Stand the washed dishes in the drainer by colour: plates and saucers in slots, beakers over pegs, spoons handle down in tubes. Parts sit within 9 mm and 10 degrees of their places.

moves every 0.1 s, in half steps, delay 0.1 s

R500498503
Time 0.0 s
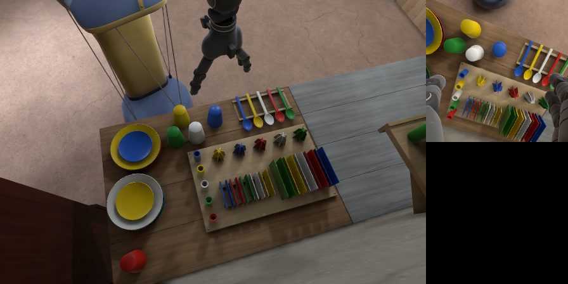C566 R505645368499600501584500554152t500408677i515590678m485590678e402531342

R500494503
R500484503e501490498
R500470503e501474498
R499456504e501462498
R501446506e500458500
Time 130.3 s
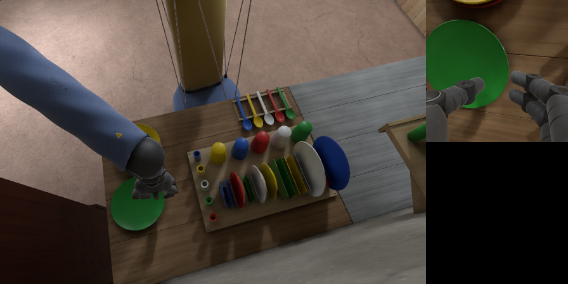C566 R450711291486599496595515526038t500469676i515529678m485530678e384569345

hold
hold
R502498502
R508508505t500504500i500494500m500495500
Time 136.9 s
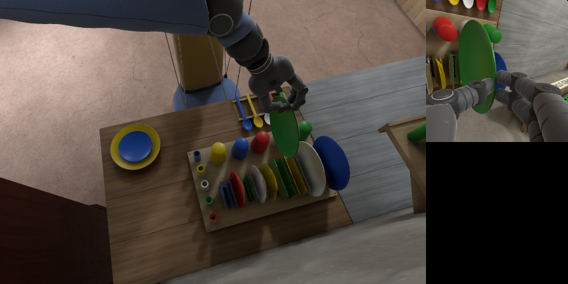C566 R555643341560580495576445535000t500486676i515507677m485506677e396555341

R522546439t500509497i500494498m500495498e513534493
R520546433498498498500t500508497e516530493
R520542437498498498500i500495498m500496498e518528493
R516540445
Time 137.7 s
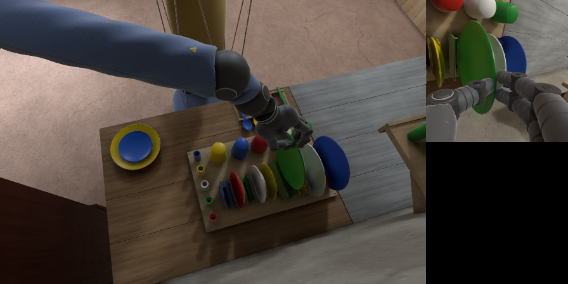C566 R561662320561579497574444537000t500486676i515507677m485507677e403566338

R501530488497504508500
R505524490495504518500
R509522493492506528500e575468483
R512522495490508533500e602452481
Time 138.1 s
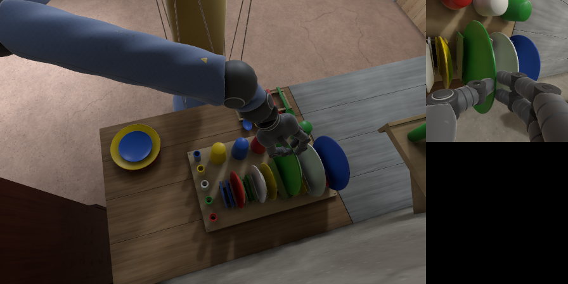C566 R561668317552585492581454536000t500486676i515507677m485507677e412565336

R514522495490510535500e611454483
R512518495489510537500e619458488
R510522495489510539500
R512522495489510537500
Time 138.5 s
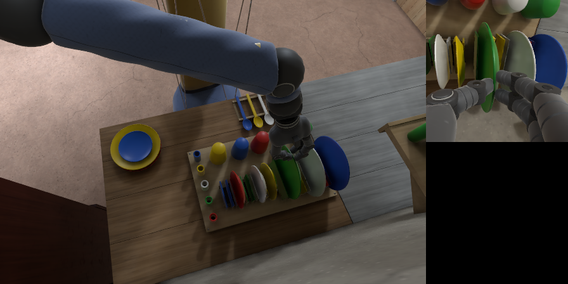C566 R563674315529594484592478533000t500485677i515507677m485507676e435556333

R510514497490506525500i500496498m500497499
R506508498495504514500
R500502500498502506500
hold
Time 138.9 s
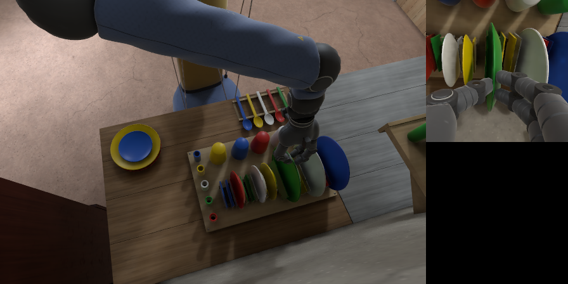C566 R564677314517596479595490530000t500485677i515507676m485507676e448554333

hold
hold
Rt500507497i500497499m500498499
Rt500502499i500499500m500499500
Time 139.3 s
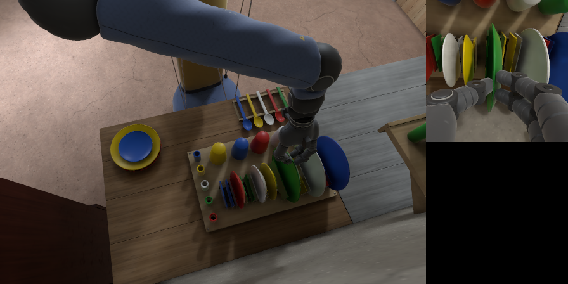C566 R564677314517596479595490530000t500485677i515507676m485507676e448554333

Rt500499500i500501500m500501500
Rt500498500i500502500m500502500
Rt500497500i500504500m500504500
Rt500496500i500505500m500505500
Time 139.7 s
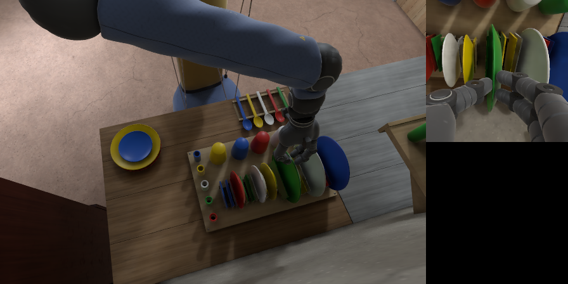C566 R564677314516596479595491530004t500482677i515509677m485509676e448554333

Rt500489500i500515501m500515501
Rt500488499i500518501m500518501
Ri500515501m500515501
Rt500496500m500509501
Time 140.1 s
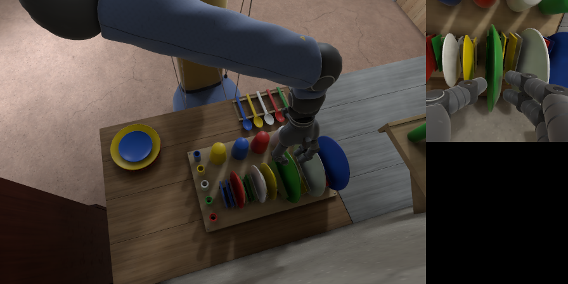C566 R564677314516596479595491530033t500470676i515526678m485525677e448554333

hold
Ri500502500
R500492504
R497470510
R487444515
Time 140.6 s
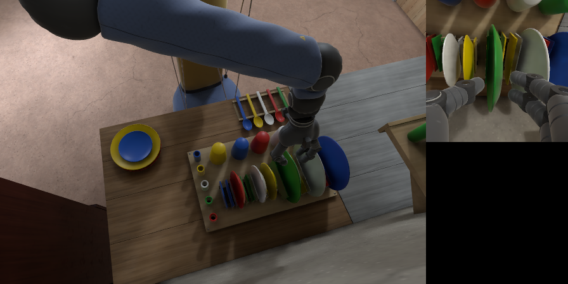C566 R564676314516596479595491530038t500469677i515530678m485529678e448553334

R457432519
R422436521500500502500e424458505
R390462521502500506500e407466508
R374488520503500508500e405482510
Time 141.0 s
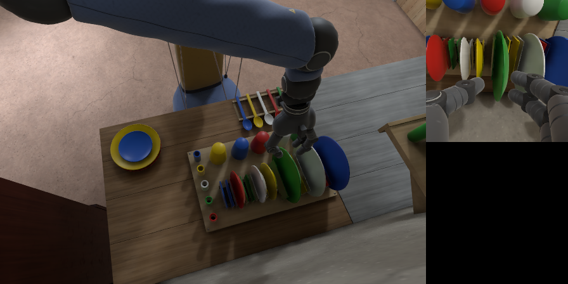C566 R552663318516596479595491530038t500469677i515530678m485529678e433544335

R368510521503502512500e407498510
R368512519503502514500e413498512
R368518521505502516500e419500515
R366518521505502518500e421500517
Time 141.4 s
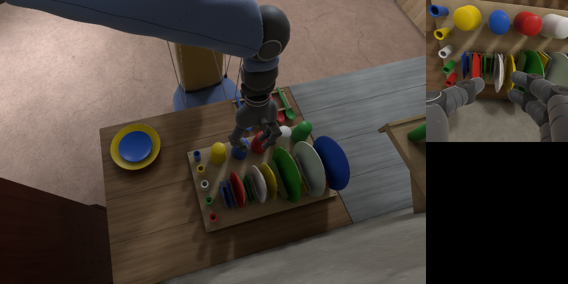C566 R524665321508598480596498529038t500469677i515530678m485529678e413543338

R368518521505504518500e429504517
R368520519505504520500e431504517
R368524519505502520500e433504520
R368526519505502520500e437510520
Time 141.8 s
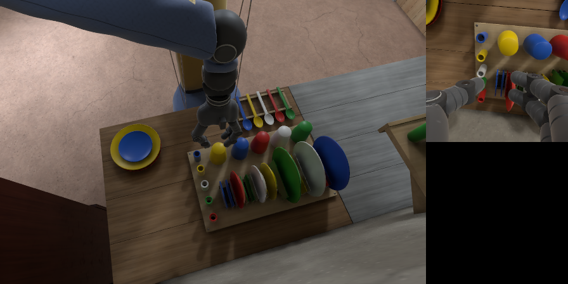C566 R496669325496599483596509528038t500469677i515530678m485529678e398543342

R368526519505504520500e440496522
R370526521505504520500e450478523
R370528519505502520500e452486523
R370528519505502518500e440506526
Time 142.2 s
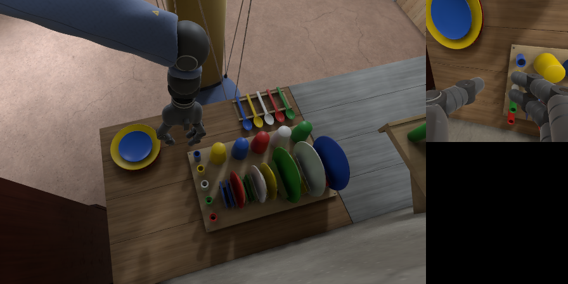C566 R467675329483598487594520526038t500469677i515530678m485529678e386540347

R368530519503502518500e430518529
R368532519503502516500e426524533
R370534519503502514500e425528537
R373536518503502512500e425530541
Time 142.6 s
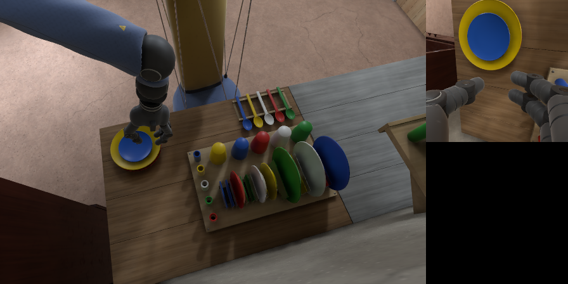C566 R439682332472595490592530526038t500469677i515530678m485529678e370544354

R377540518501502510500e417534549
R387540515e412538556
R413538512e424542551
R443530506e452538535
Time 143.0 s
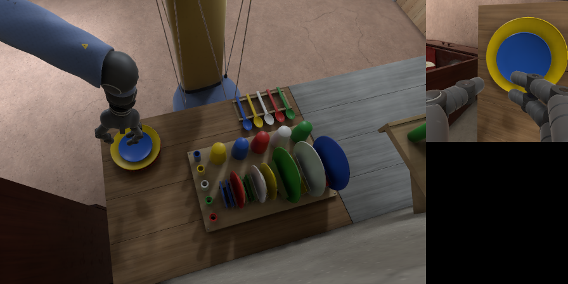C566 R413691335467594491591534525038t500469677i515530678m485529678e353552365

R476516502
hold
hold
hold
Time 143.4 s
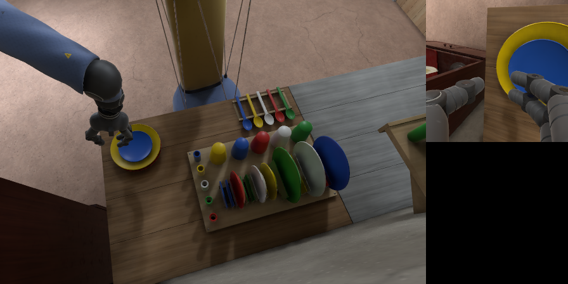C566 R408695335467594491591534525038t500469677i515530678m485529678e350554367

hold
hold
hold
R500496502
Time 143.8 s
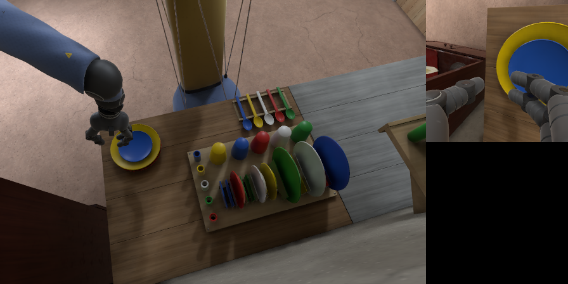C566 R408695336467594491591534525038t500469677i515530678m485529678e350554367

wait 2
R502496504
hold
R494508502
R480528501
R466550502
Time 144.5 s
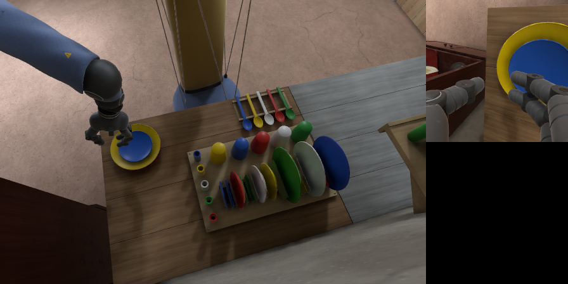C566 R407696335467594491590534525038t500469677i515530678m485529678e349556368

R454566499
R458566501
R476552500
R494536502
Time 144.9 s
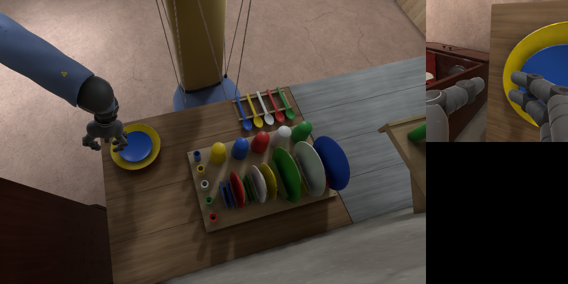C566 R399710335467594491590534525038t500469677i515530678m485529678e347563370

R504526502
R512520507
R520512507
R527504510
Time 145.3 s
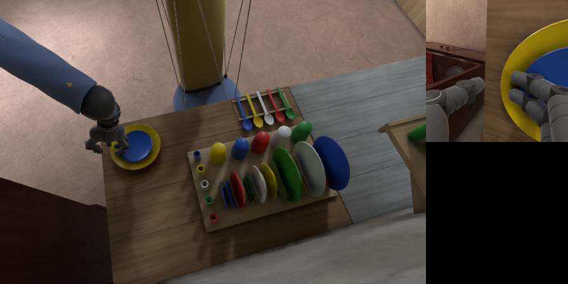C566 R400716335467594491590534525038t500469677i515530678m485529678e349565367

R533500512
R537498513m500501500
R539498513i500500501
R539496513
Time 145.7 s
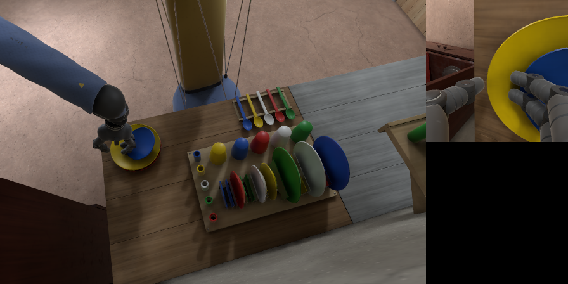C566 R406717337467594491590534525038t500469677i515530678m485529678e354566363

R537496513
R529486510
R520466507
R531458512m500501500
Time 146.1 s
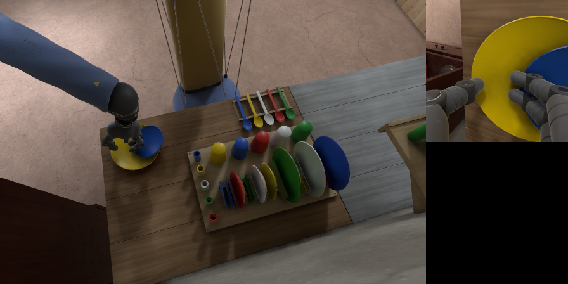C566 R413715339467594491590534525038t500469677i515529679m485530678e358565360

R567466522500500498500e542486471
R598478527500500496500m500499500e576490449
R614482530502500496500m500499500
R612486532502500496500
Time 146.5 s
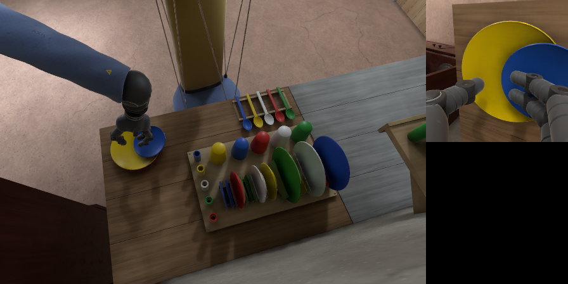C566 R428709343469594491591533525038t500469677i515530679m485530678e372563351

R606486531502500496500
R586488528502500496500e572502465
R565490522
R539494515
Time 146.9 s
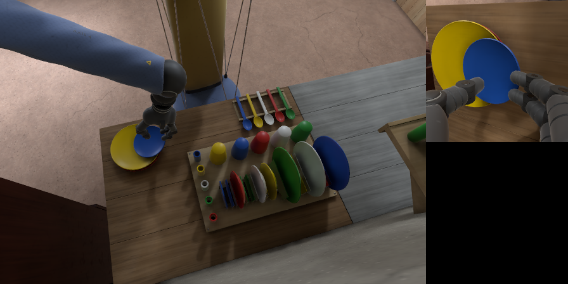C566 R448707349470595492592531526038t500469677i515530679m485529678e388563343

R516498507
R504496502
hold
hold
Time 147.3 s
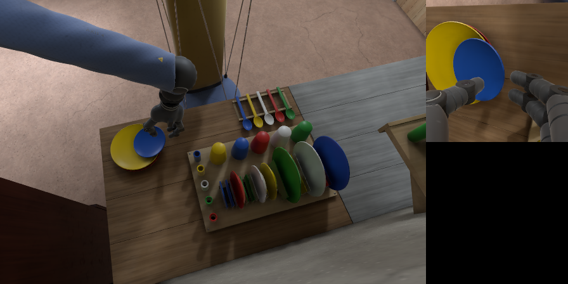C566 R452707350471595492592530526038t500469677i515530679m485529678e389564343

R496516502t500506500i500494500m500495500
R492536499500502498500
R488544499t500506500i500494499m500495500
R488536499t500506500i500493499m500495500
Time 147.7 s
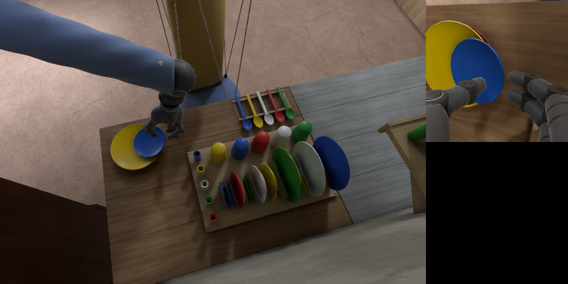C566 R451712349472596493592529525028t500474677i515525679m485525678e388568343

R494520502t500506500m500495500
Rt500506500i500495500m500495500
Rt500506500i500496500m500495500
Rt500506500i500496500m500495500
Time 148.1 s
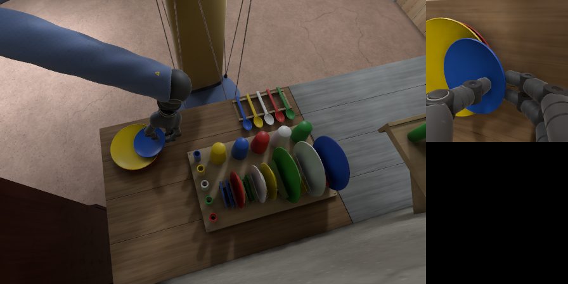C566 R449716349472596493592529525016t500481677i515519678m485520678e387570344

Rt500506500i500495500m500495500
Rt500506500i500495500m500495500
Rt500506500i500495500m500495500
Rt500501500i500499500m500499500
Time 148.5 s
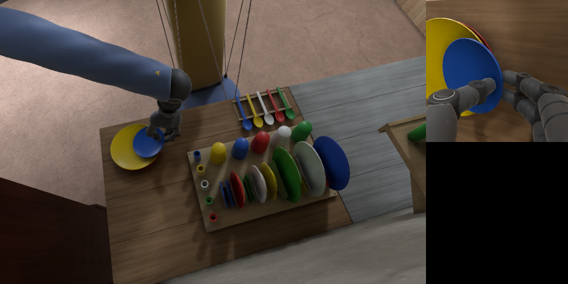C566 R449716349472596492592529525004t500487677i515514678m485515678e387570344

Rt500506497i500496498m500496498
Rt500510494i500492496m500492496
Rt500514493i500490495m500489495
Rm500490496
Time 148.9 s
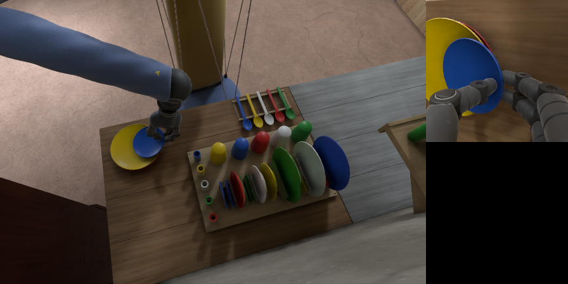C566 R449716349472596492592529525001t500489676i515513677m485513677e387570344

hold
Ri500491497
R502494502
R496476502501500492500
R488456499503500486500e421472537
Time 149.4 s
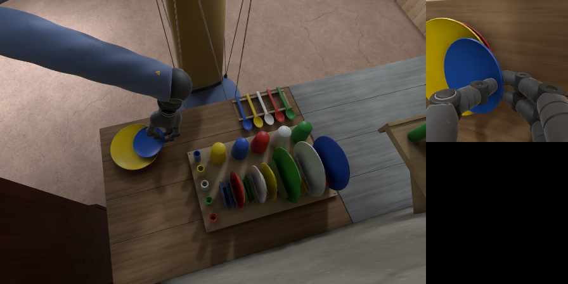C566 R449714349473596493593528525001t500489676i515512677m485513677e385569345

R482444497505500480500e401464550
R488436493503498478500
R515424483502498474500
R546416471500496468500
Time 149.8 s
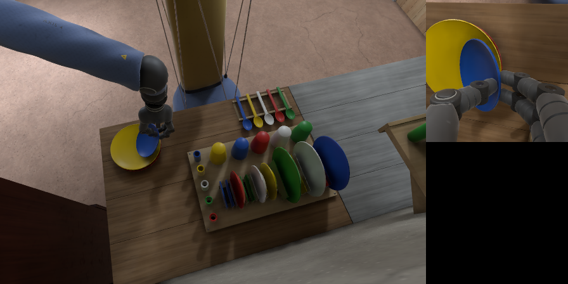C566 R448701347489599495596512527000t500490676i515511677m485511676e365561355

R571414461499496460500e420482559
R579420457499494454500e415490564
R581430455499494448500
R583436455498494446500
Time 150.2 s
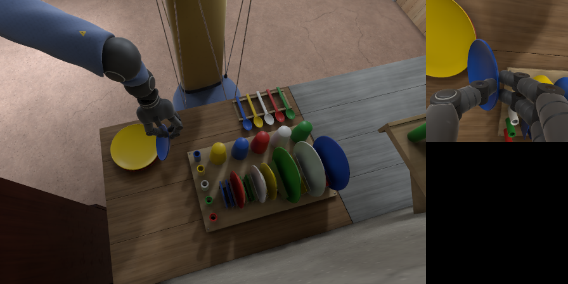C566 R465685338520598495594482531000t500490676i515510677m485511676e350559367

R587438452498494446500
R594442448497494448500
R600444445499496456500m500494498e500516502
R606450445498498466500e524506478
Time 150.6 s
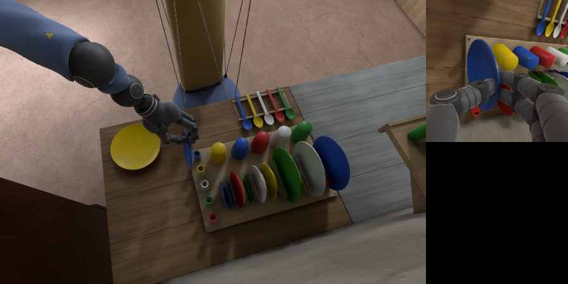C566 R485673327553585495581452534000t500490676i515510677m485511676e345562371

R608458441499498480500e555498452
R600470443
R575488453
R546506467
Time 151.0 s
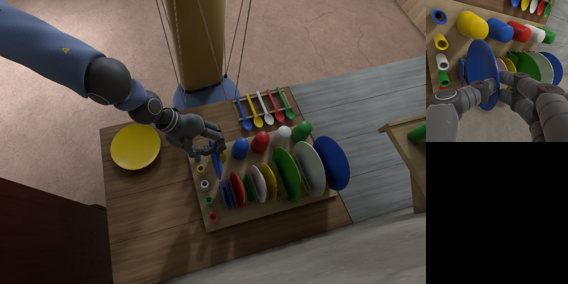C566 R505666315559580496576445535000t500490676i515510677m485511676e358561361

R519508485
R504502498
hold
hold
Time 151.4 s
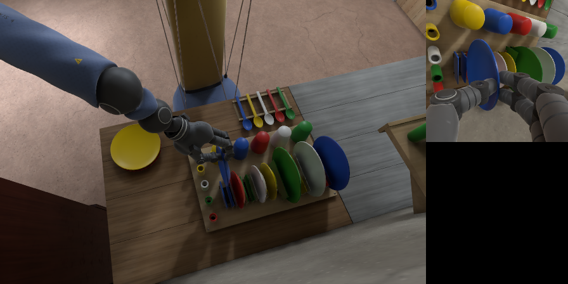C566 R507668313560580496576445535000t500490676i515510677m485511676e360562359

hold
hold
R504498502
R502498502
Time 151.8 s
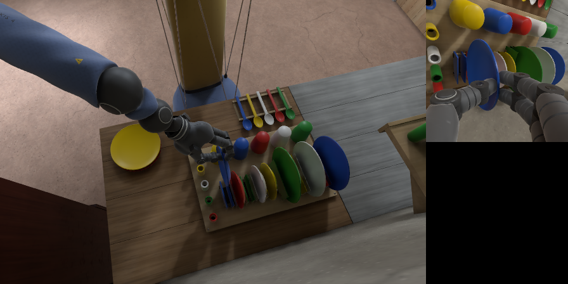C566 R507668313560580496576445535000t500490676i515510677m485511676e360562358

R502498502
hold
hold
R507510490t500511495i500494498m500496499
R509526479i500495498
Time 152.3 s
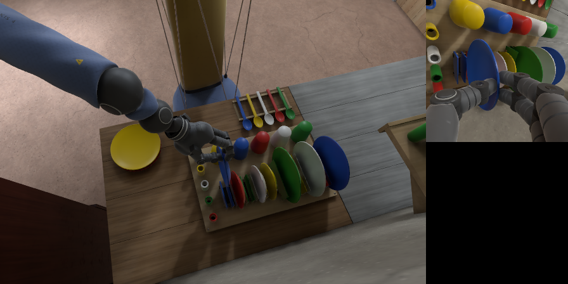C566 R507668312560580496576445535000t500490676i515510677m485511676e361563358

R514540471t500510495m500497499e525520482
R514546467500500498500t500510496i500496499e527522482
R512542469t500509496m500497499e523520482
R510536475
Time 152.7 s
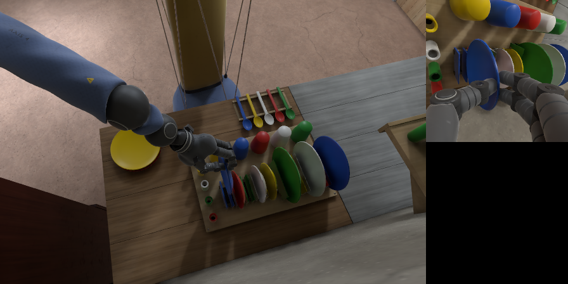C566 R510677305561580496575444535000t500490676i515511677m485512677e367566354

R507530480
R505530486
R503528490t500508496
R501524490
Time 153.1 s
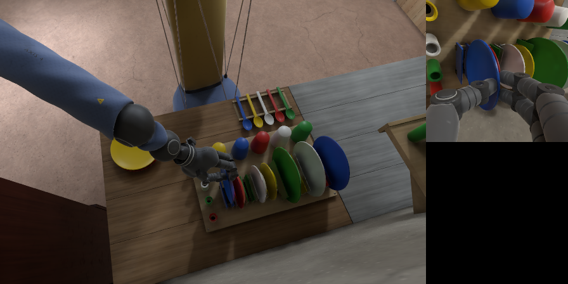C566 R511685301561579496575444535000t500490676i515511677m485512677e370570352

R503518492498502506500
R502516494495504514500
R506514494493506520500e540484479
R508516497492508524500
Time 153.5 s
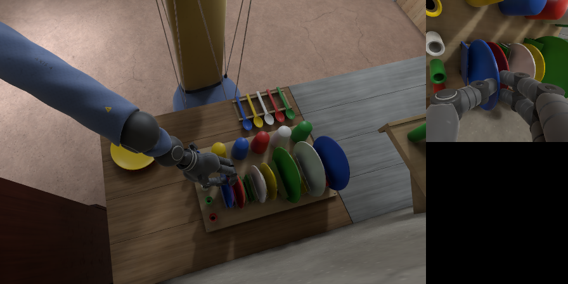C566 R511690299556583494579450535000t500490676i515511677m485512677e376569349

R508516497492508526500
R510514497492506524500
R508510497495504516500
R504508498
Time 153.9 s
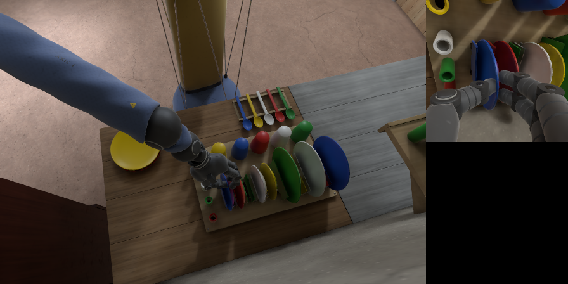C566 R513693297542590487587465533000t500490676i515511677m485512677e385567344

R502504502500502504500
hold
hold
R502498502
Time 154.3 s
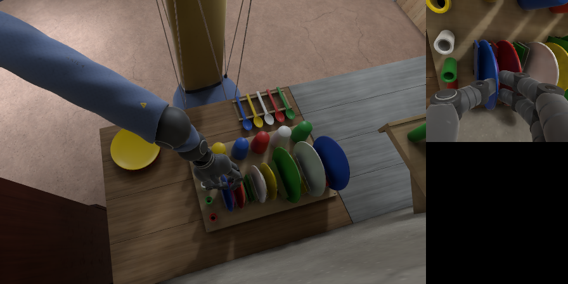C566 R513695297539591486589467532000t500490676i515511677m485512677e387567344

Rt500506497i500497499m500498500
Rt500502499i500499500m500499500
Rt500499500i500501500m500501500
Rt500498500i500502500m500502500
Rt500497500i500504500m500504500
Rt500496500i500505500m500505500
Rt500486500i500513500m500512500
Rt500483501i500515501m500514501
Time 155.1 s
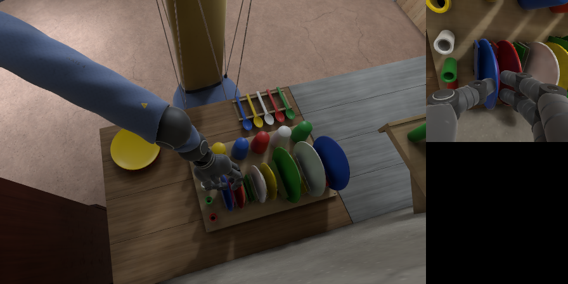C566 R513695297539591486589467532008t500485676i515515677m485517677e387567344

Rt500486500m500511501
Rt500493500i500510501m500508501
Ri500510502m500507501
Ri500510502m500507501
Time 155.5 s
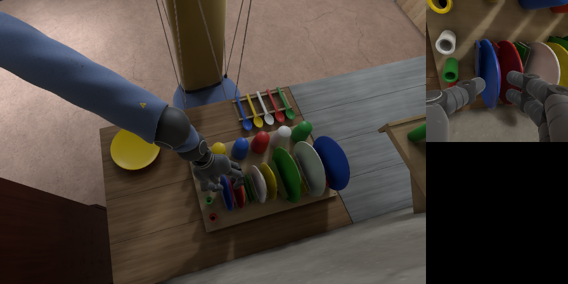C566 R512695296539591486589467532033t500469677i515525677m485526677e387567344

R504494504i500510502m500507501
R495472508500498500500i500510502m500507501
R481446515i500510502e469470514
R452430533500500504500m500502501e450458525
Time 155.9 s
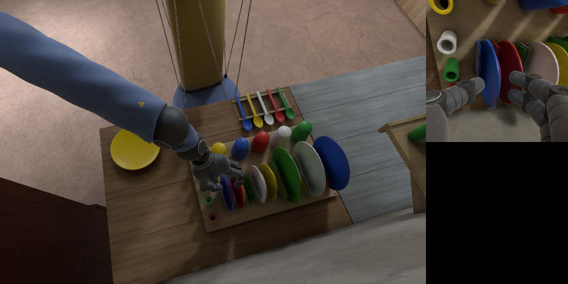C566 R511691297540591487588466533040t500469677i515532679m485532678e383564345

R428434553501502508500i500498500m500498500e436460534
R407464570503502518500i500495499m500497500e442468532
R398494579504502528500e469472520
R396518583506502536500i500497499e487476509
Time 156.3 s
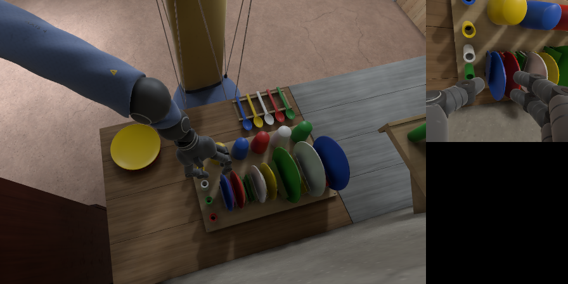C566 R495681308531594486591474531040t500469677i515532678m485531678e372556352

R398528583505504540500i500498500m500499500e506480498
R398532583507504545500e525484488
R398536585507504545500e535490482
R398542583505504542500e537500480
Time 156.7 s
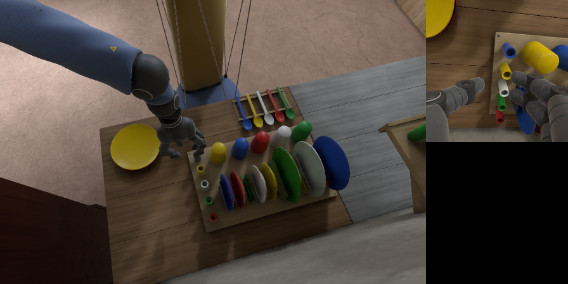C566 R472688325504599490596499528038t500469677i515530678m485530678e374552351

R396548579505504538500e527512484
R401554576506504532500e515526489
R407560568504502524500e502534496
R431554550e490534503
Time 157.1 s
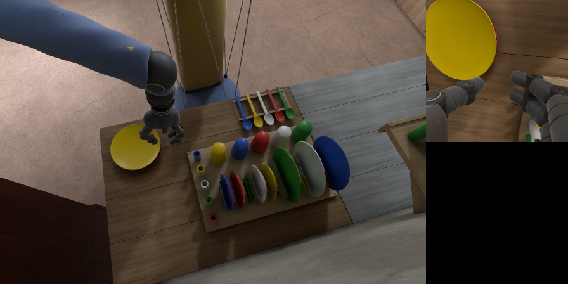C566 R450698341480598493594521526038t500469677i515530678m485530678e376556349

R458544531502500506500
R481524515
hold
hold
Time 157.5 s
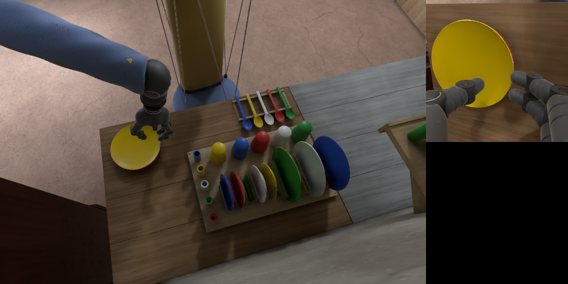C566 R441707346476597494593524526038t500469677i515530678m485530678e375560350

hold
hold
hold
hold
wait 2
